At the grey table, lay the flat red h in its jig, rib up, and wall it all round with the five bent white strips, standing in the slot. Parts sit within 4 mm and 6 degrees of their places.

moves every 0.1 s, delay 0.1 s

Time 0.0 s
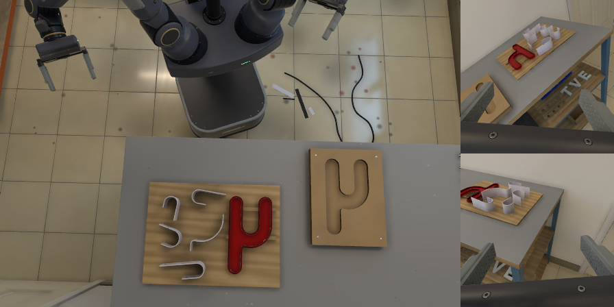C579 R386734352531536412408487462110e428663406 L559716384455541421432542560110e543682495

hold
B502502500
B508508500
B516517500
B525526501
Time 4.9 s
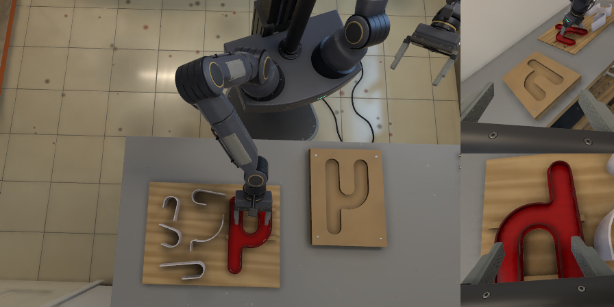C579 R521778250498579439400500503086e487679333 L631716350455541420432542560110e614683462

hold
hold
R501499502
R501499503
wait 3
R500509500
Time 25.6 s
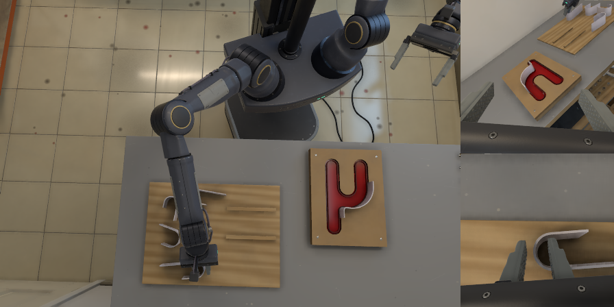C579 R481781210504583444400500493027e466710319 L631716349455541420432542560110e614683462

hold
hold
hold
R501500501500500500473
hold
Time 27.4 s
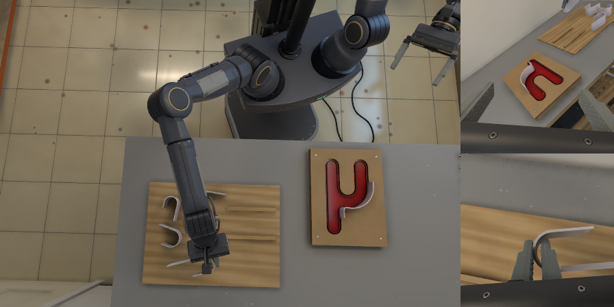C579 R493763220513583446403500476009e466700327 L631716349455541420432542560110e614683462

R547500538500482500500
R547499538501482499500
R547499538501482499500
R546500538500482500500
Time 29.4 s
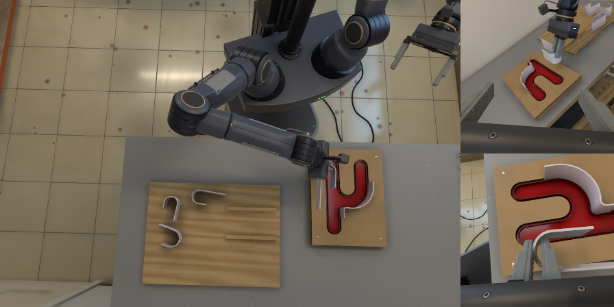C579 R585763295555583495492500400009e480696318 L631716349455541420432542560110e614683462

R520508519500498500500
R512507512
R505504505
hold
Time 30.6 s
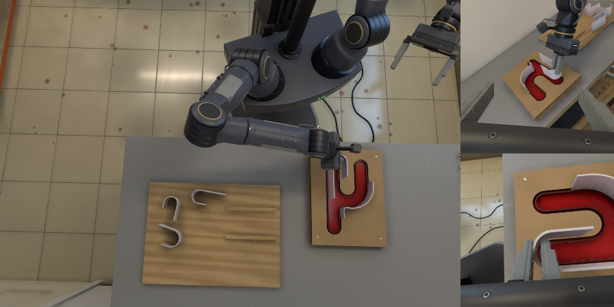C579 R595770302556583499497501400009e489697312 L631716349455541420432542560110e614683462

R500518502
R500515501
R500511501
R500506502
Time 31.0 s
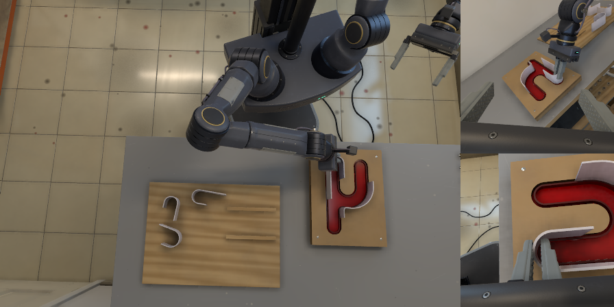C579 R595777303556583499497501400009e490699310 L631716349455541420432542560110e614683462

R500503501
R501501500
R503501500
R503501502500500501500
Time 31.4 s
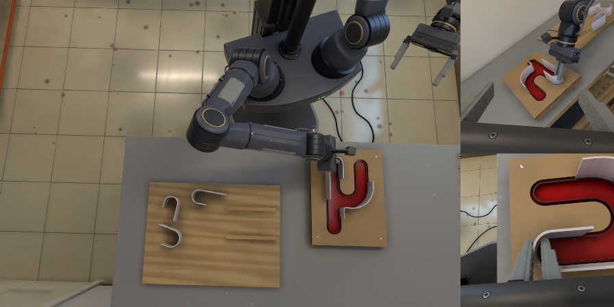C579 R595778302556583499497501400009e490700309 L631716350455541420432542560110e614683462

R502501504
R500501504
R499502502
R500502501
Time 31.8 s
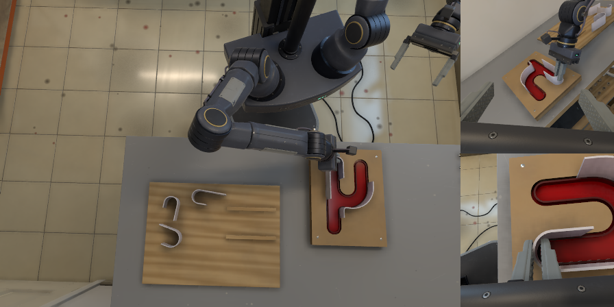C579 R595779303555583499497501400009e491699309 L631716349455541420432542560110e614683462

R501503501
hold
hold
hold
R501502501
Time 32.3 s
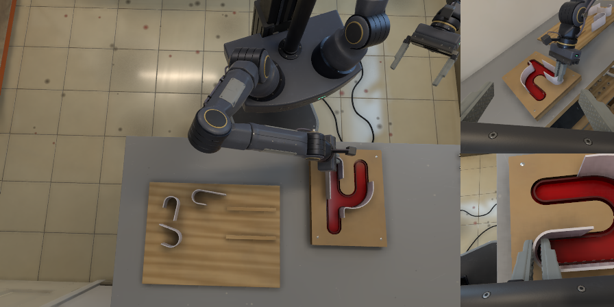C579 R595779303555583499497501400009e491700309 L631716349455541420432542560110e614683462

R501504501500501500518
hold
hold
hold
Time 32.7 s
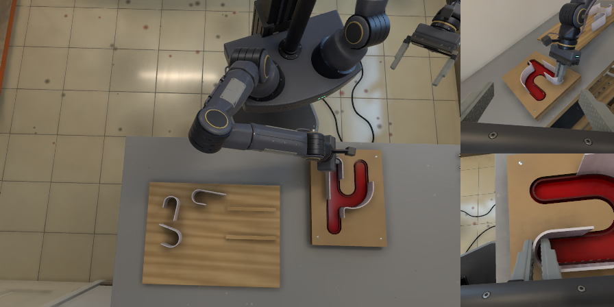C579 R595780303555583499496501400011e492700309 L631716350455541420432542560110e614683462

hold
hold
R501498502
R501487502
R498474500
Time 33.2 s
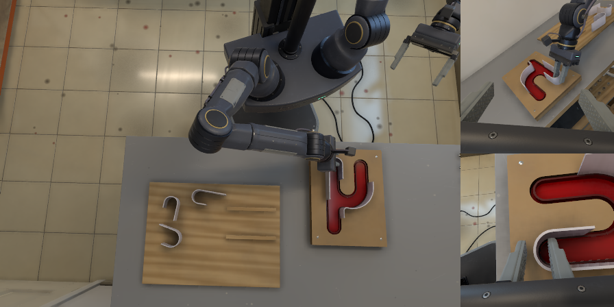C579 R595780303555583499496501400027e492700309 L631716349455541420432542560110e614683462

R487468494499501500500
R474470488500502500500
R461479482500506500500
R454491478500509500500
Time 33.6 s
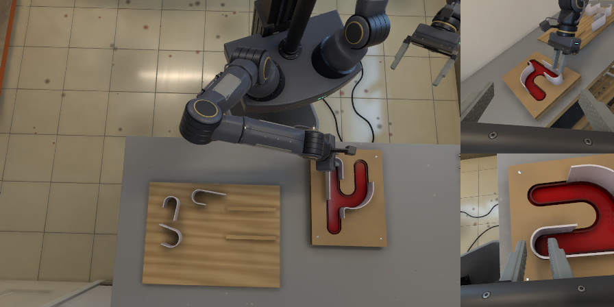C579 R590769300555583498494501400027e484697315 L631716350455541420432542560110e614683462

R450499477500511500500
R451501476500512500500
R450501476500512500500
R450502476500512501500
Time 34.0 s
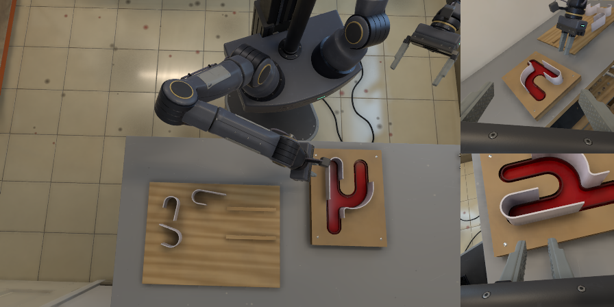C579 R570766290555583490480501402027e469696327 L631716349455541420432542560110e614683462

R449502476500512501500
R450501476499512500500
R450501476499512500500
R450501476500513500500
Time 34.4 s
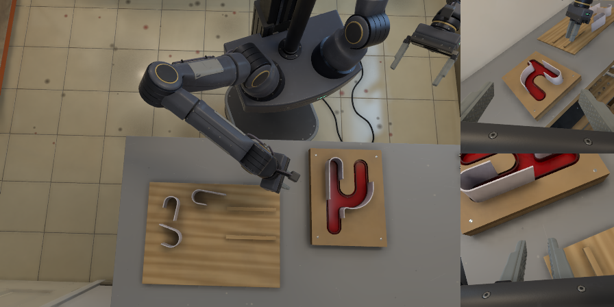C579 R548767280552583480464501407027e459698339 L631716350455541420432542560110e614683462

R451501477500512500500
R450501477500512500500
R450501477499512501500
R449501476499513501500
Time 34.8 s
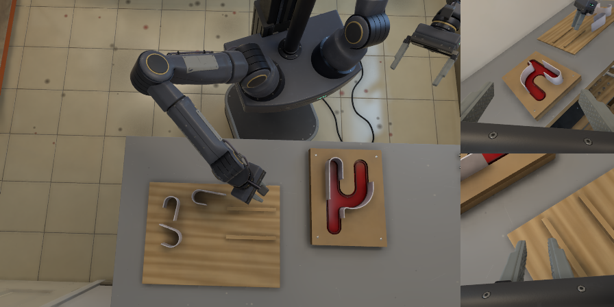C579 R528768270548583472448501415027e453701348 L631716350455541420432542560110e614683462

R449501476500513501500
R449501476500512500500
R450501477500512500500
R450501477499512500500e496508498
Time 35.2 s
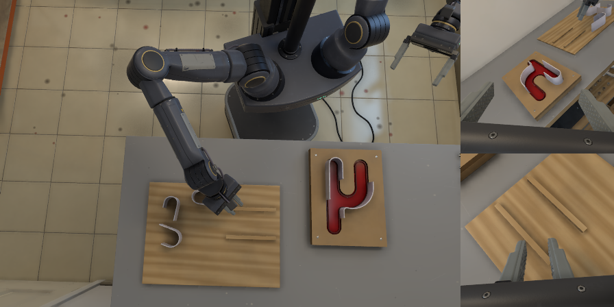C579 R506768259542583464434501425027e450704352 L631716350455541420432542560110e614683462

R449501477499513501500e497508496
R450501477499512501500e496511493
R448502477500512501500
R450504478500511500500
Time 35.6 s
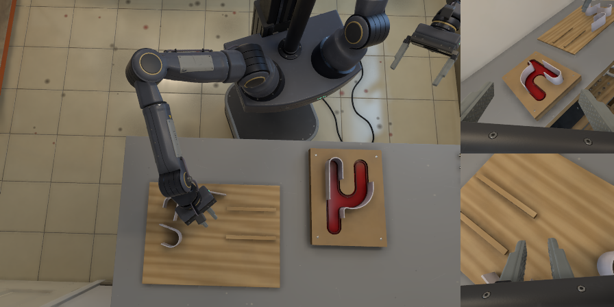C579 R485769250535583456422500438027e448707352 L631716350455541420432542560110e614683462

R455506480500509500500
R462508482499507500500
R474510488
R484512493
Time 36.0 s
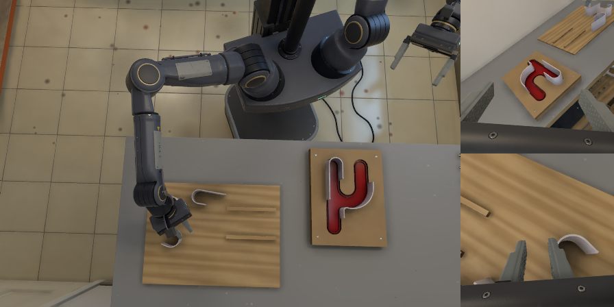C579 R466771241530583453415501448027e446713348 L631716349455541420432542560110e614683462

R492509498
hold
hold
hold
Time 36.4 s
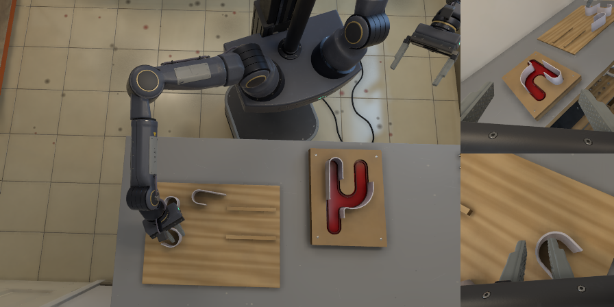C579 R461775239529583452414500449027e445717346 L631716350455541420432542560110e614683462

hold
hold
hold
R501498501
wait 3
R501509502
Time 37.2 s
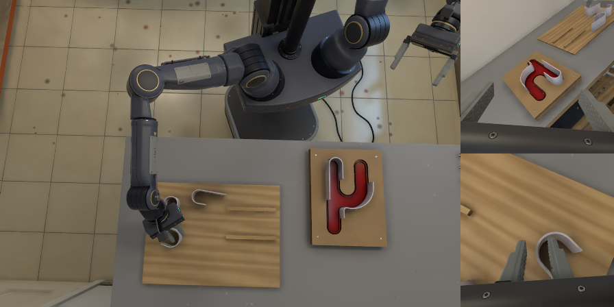C579 R461775238529583452414500449027e445716346 L631716349455541420432542560110e614683462

R501519502
R501522502
R501517502
R501510501
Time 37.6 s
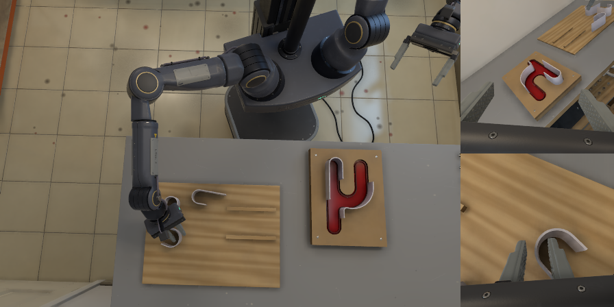C579 R461781239529583452414500449027e444719346 L631716349455541420432542560110e614683462

hold
hold
R501499502500500500473
hold
hold
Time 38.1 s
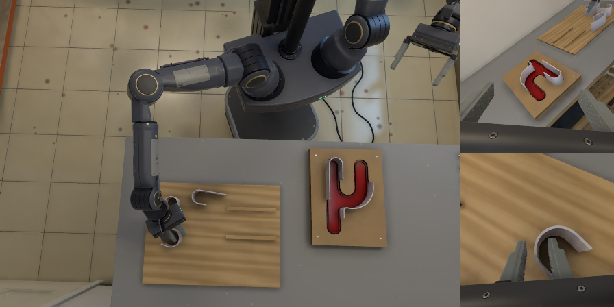C579 R462783238529583452414500449027e444721345 L631716349455541420432542560110e614683462

hold
hold
hold
R500497502
R500486502
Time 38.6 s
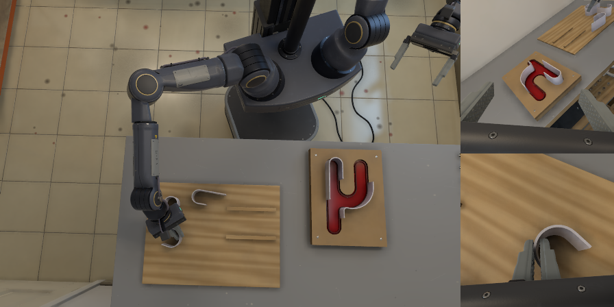C579 R462783239529583452414500449007e444721345 L631716349455541420432542560110e614683462

R501473502
R506459502500501501500
R514453504500502500500
R530460507500505500500
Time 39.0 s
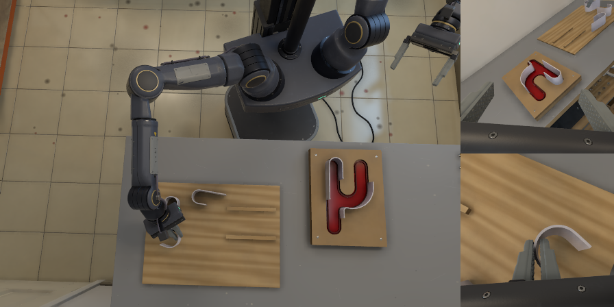C579 R462774239528583452414500449007e446716346 L631716349455541420432542560110e614683462

R543474511500508500500
R551488513500511500500
R553495514500513500500
R554498513500514500500
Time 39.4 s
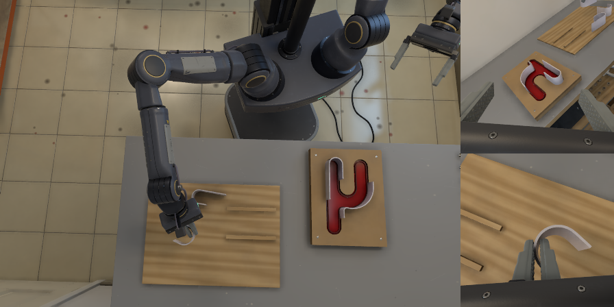C579 R478762242523583449409500459007e452701349 L631716349455541420432542560110e614683462

R555499513500514500500
R554499514500514500500
R554499514500515500500
R554498514500515500500
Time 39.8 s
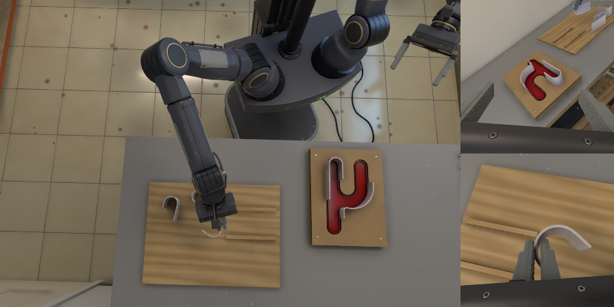C579 R500762247512583446403500478007e467684348 L631716349456541420432542560110e614683462

R554499514500515499500
R554499515500515499500
R554499514500514500500
R555499514500514500500
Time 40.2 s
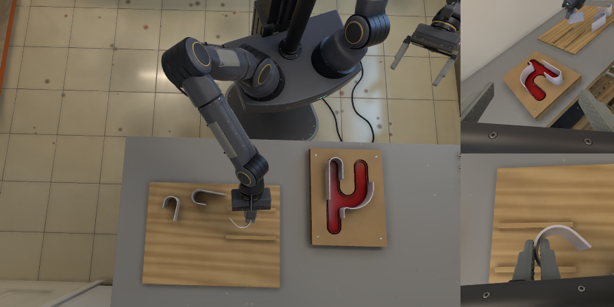C579 R522762252501583444400500499007e480678342 L631716349456541420432542560110e614683462

R556500514500515500500
R555500514500515500500e527514458
R555500515500515500500e533516458
R554499515499514500500e539516462
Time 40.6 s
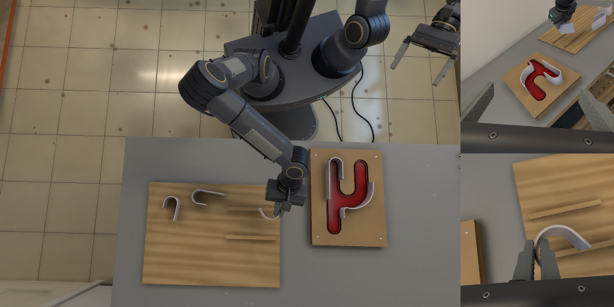C579 R544762257489583446402499519007e490681328 L631716349456541420432542560110e614683462

R555500515499514500500
R556500515500514500500
R555500515500515500500
R555499515500515500500
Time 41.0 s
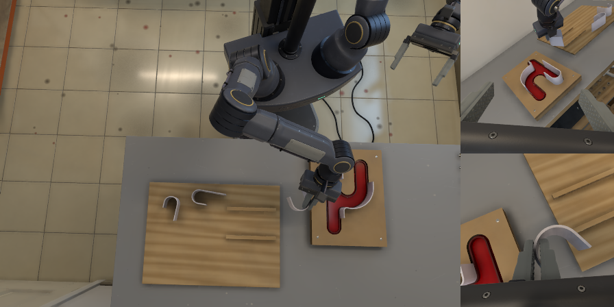C579 R566762262478583449408500538007e509687314 L631716349456541420432542560110e614683462

R555500516500514500500
R554501515500513500500
R553502515499512500500
R548503513499509499500e550522498
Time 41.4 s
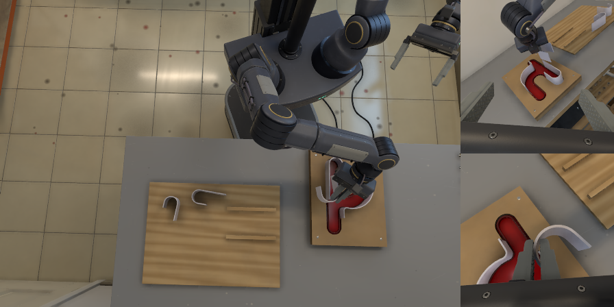C579 R588762268468583455418499557007e533693309 L631716349456541420432542560110e614683462

R542504512499506499500
R531507508500503500500
R522509506500501500500
R510506503
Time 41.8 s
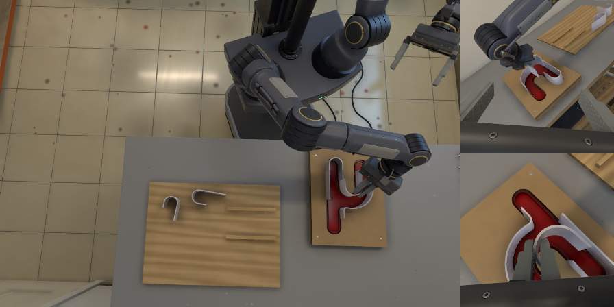C579 R606764272464583458424500565007e551700310 L631716350455541420432542560110e614683462

R504502503
hold
hold
hold
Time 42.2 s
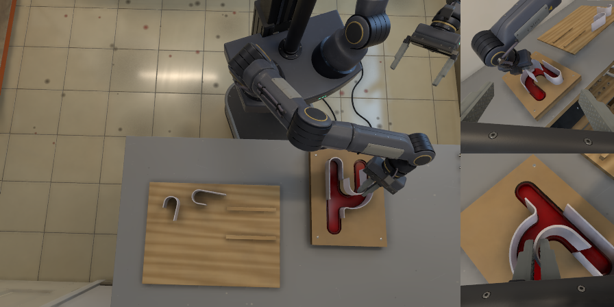C579 R608766273464583458424500565007e554702310 L631716349455541420432542560110e614683462

hold
R500500501
R500501500
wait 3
R501501502499502500500
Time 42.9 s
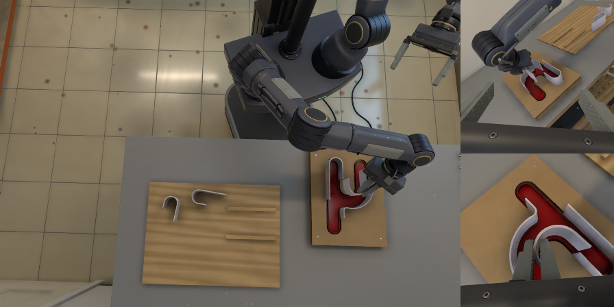C579 R608766273464583458424500565007e554702310 L631716349455541420432542560110e614683462

R501504502499503500500
R501510501
R500515501
R500518502
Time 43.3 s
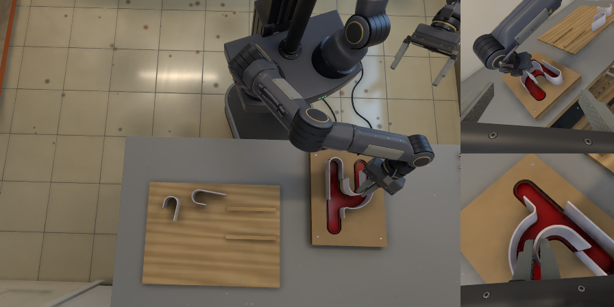C579 R608769273463583458425500567007e555703310 L631716349455541420432542560110e614683462

R501519503
R501516503
R501514503
R500508502
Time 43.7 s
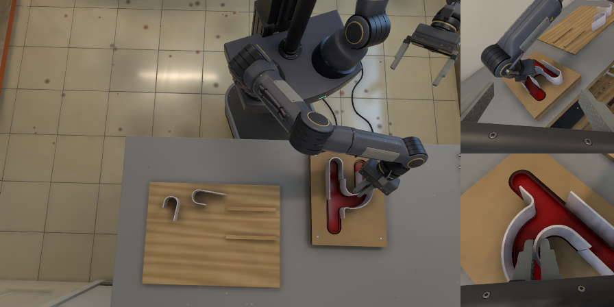C579 R608776273463583458426501567007e556706308 L631716349455541420432542560110e614683462

R499505502
R500501501
R502500500
R503500501
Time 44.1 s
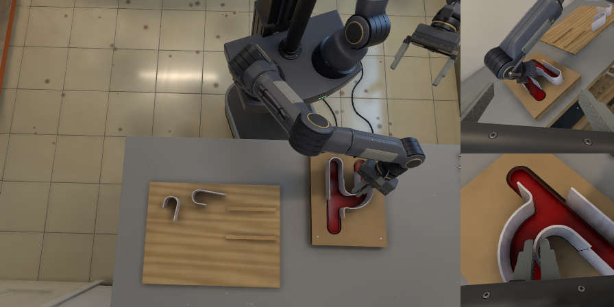C579 R608778273463583458425501567007e556707308 L631716349455541420432542560110e614683462

R502501503
R501500503
R500500503
R500501502
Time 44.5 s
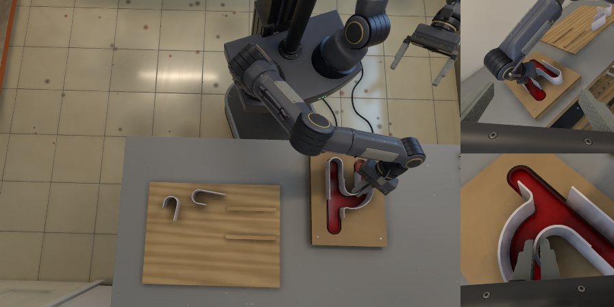C579 R608778273463583458425500567007e556707308 L631716349455541420432542560110e614683462

R501503501
hold
R501501501
hold
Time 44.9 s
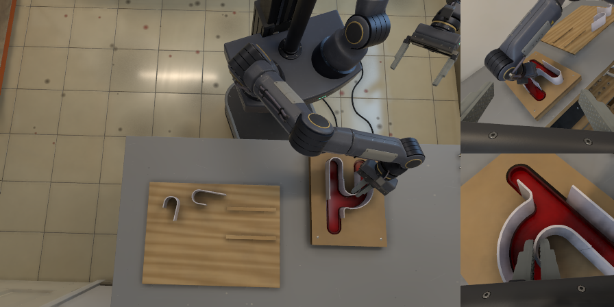C579 R608779273463583458425500567007e556707308 L631716349455541420432542560110e614683462

hold
R500502501
R500504501500501500520
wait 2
R501501502
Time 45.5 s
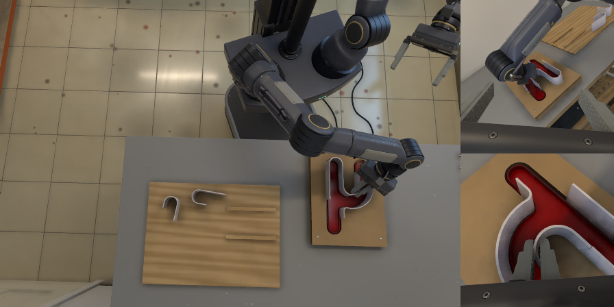C579 R608780273462583458426500567007e556708308 L631716349455541420432542560110e614683462

hold
hold
R500497501499500500495
R500486501
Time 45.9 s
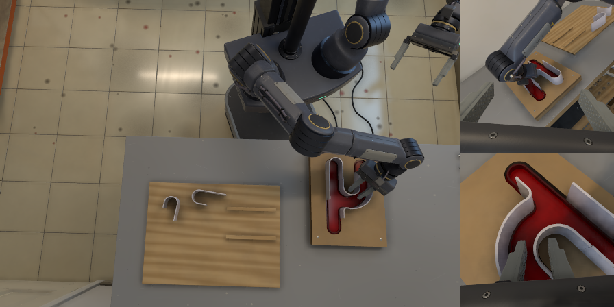C579 R608780273462583458426500567027e557708308 L631716349455541420432542560110e614683462

R498473501
R485467501500501500500
R468469501500504500500
R453480501500508500500
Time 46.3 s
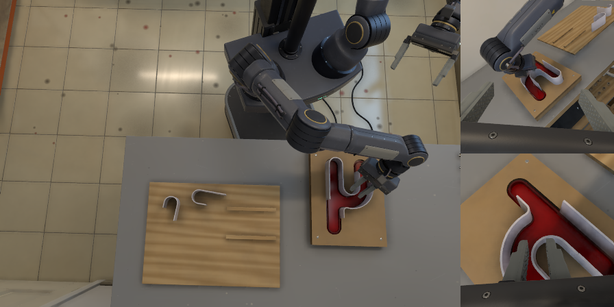C579 R604770273462582458427501568022e553703309 L631716350455541420432542560110e614683462

R445491502500512500500e457486494
R443500502500514501500e458491494
R443501502500515501500
R443501503501515501500
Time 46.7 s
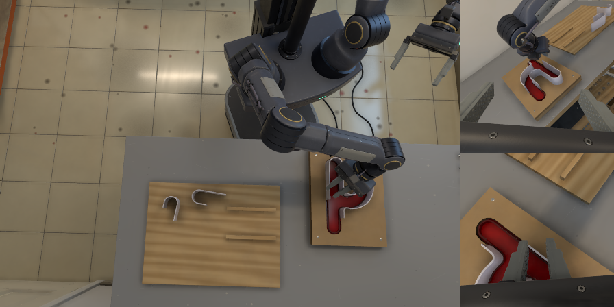C579 R582766273456582464439501579022e536695308 L631716349455541420432542560110e614683462

R442501503501515500500
R442502503500515500500
R443501502500515501500
R442501503500515501500e463493508
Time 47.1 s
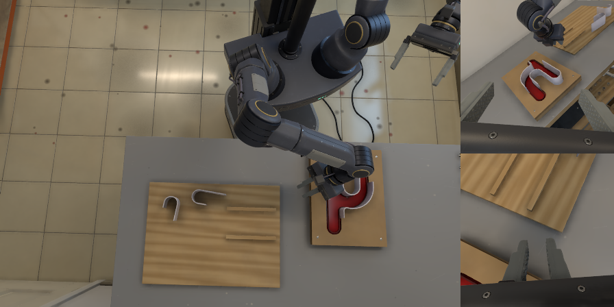C579 R558767274450583475457501590022e520690310 L631716350455541420432542560110e614683462

R444501503500515501500e464494509
R443501503500515500500e466494512
R444501502501515500500
R442501503501515501500
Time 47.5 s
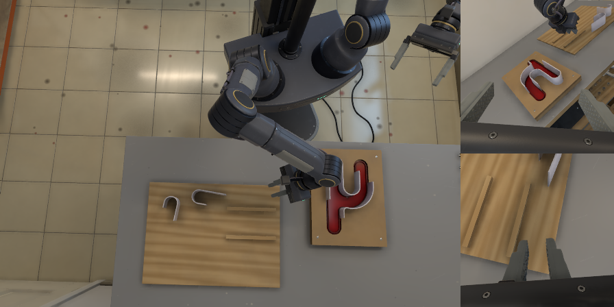C579 R534768275445582486477501597022e505686315 L631716349455541420432542560110e614683462

R445501503500514501500
R444501503500514501500
R444501503500515500500
R443502503500515500500e479500512
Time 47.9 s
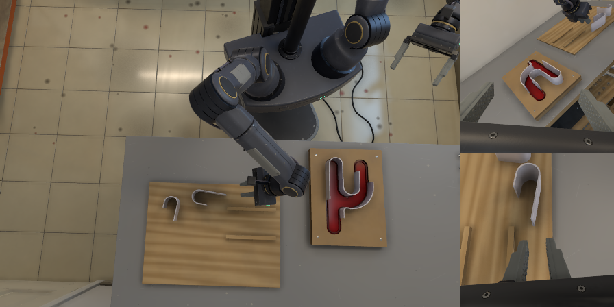C579 R510768276443582499497500600022e495682323 L631716350455541420432542560110e614683462

R446503502500514501500e481502509
R450506502500511501500e484504506
R458508502500507500500
R470511502499504500500
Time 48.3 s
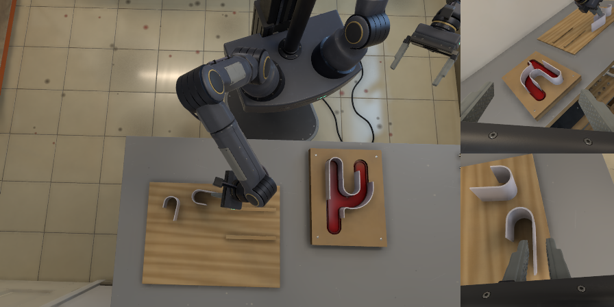C579 R489771276444582509515499599022e487682329 L631716349455541420432542560110e614683462

R480512501
R492509501
hold
hold
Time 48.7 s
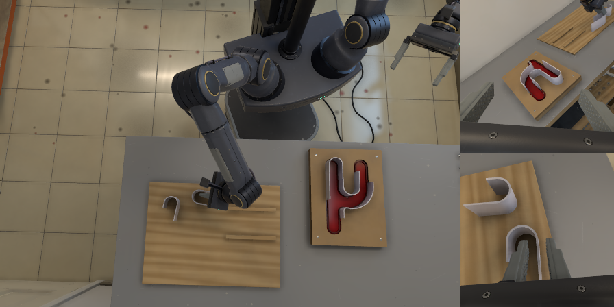C579 R481775276444582510518500598022e485683330 L631716349455541420432542560110e614683462

hold
hold
R500511501
R500522501
R500526501
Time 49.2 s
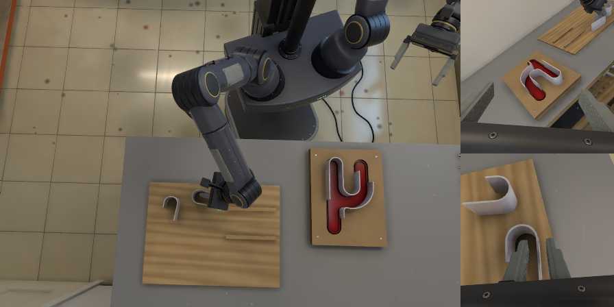C579 R481777276444582510518500598022e484683329 L631716350455541420432542560110e614683462

R501520501
R501512502
hold
R501500501
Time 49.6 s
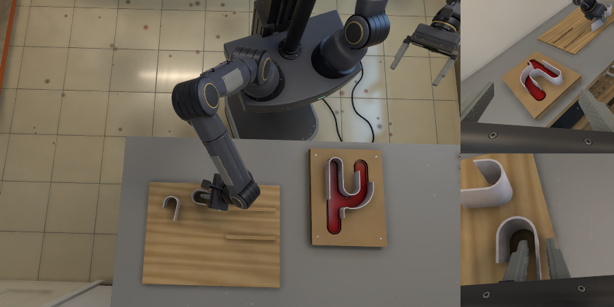C579 R481785276444582510518500598022e484687324 L631716349455541420432542560110e614683462

R501499501500500500478
hold
hold
hold
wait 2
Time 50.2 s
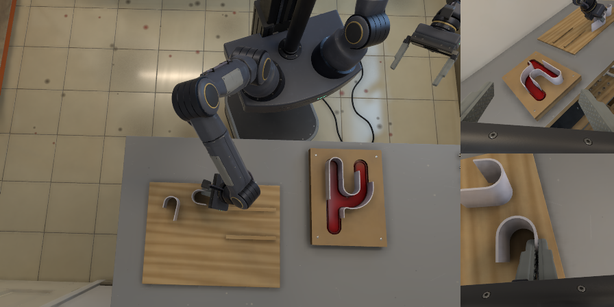C579 R481785276444582510518500598002e484687324 L631716349455541420432542560110e614683462

R501498501
R501487501
R502474501500499500500
R508462499500494500500
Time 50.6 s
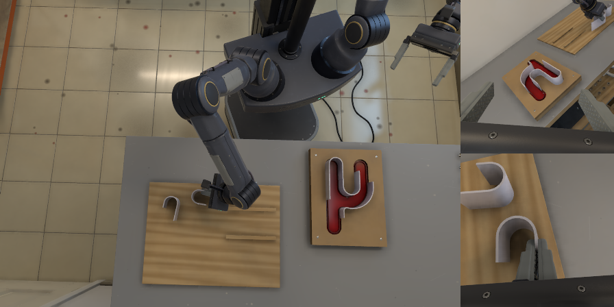C579 R481782276444582510517500598002e484686325 L631716349455541420432542560110e614683462

R514458497500489501500
R522465495500485501500
R529473493500482500500e504494505
R534485491500481500500
